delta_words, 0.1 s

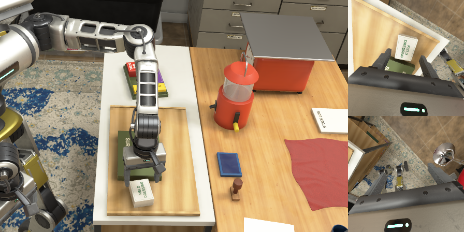R -264 963 671, 0 100 0, -48 0 -87, 110. L 22 1077 928, 0 100 0, -96 -1 -27, 76. Base. Camera 1162, 7 66 75, 99 -11 0

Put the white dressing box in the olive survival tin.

R right 0 L down 6 tipaway 0 B500500500
